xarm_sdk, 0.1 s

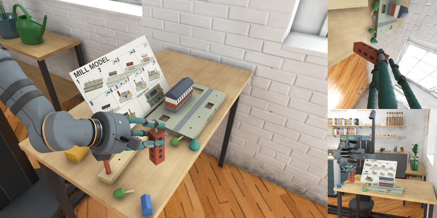R 779 212 171, 28 80 -53, -74 53 42, 42. Base. Camera 1065 -195 650, -43 67 -61, 84 54 0
arm.set_servo_cartesian([779.0, 212.0, 170.9, 141.9, 47.7, -155.7])
arm.set_gripper_position(278)
base.move(0.0, 0.0, 0.0)

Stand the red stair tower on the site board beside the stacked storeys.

arm.set_servo_cartesian([756.9, 256.0, 175.9, 141.9, 47.7, -152.2])
arm.set_gripper_position(219)
base.move(0.0, 0.2, 0.0)
